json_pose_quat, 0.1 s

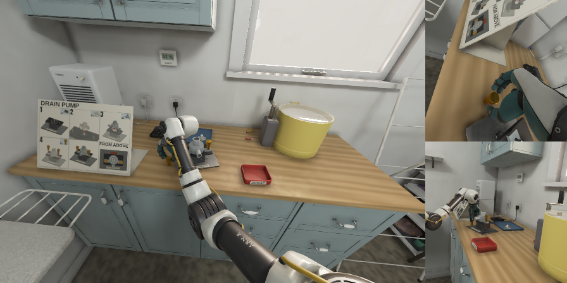R 675 -178 47, 1 0 -100, 88 48 1, 36, tips 15 21 124, 24 72 125, 6 73 125, -10 41 61, -22 40 55. Base. Head -32 28. Camera 122 -51 504, 69 -46 -55, -53 -85 5
{"arm": {"position": [0.675, -0.178, 0.047], "rotation": [0.002, 0.509, 0.861, 0.003], "gripper": 0.036, "thumb": [0.015, 0.021, 0.124], "index": [0.024, 0.072, 0.125], "middle": [0.006, 0.073, 0.125], "ring": [-0.010, 0.041, 0.061], "little": [-0.022, 0.040, 0.055]}, "base": [0.000, 0.000, 0.000], "head": [-0.557, 0.494]}

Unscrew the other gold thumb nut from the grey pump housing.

{"arm": {"position": [0.675, -0.178, 0.048], "gripper": 0.037, "index": [0.024, 0.073, 0.126], "ring": [-0.010, 0.041, 0.065], "little": [-0.022, 0.040, 0.058]}}
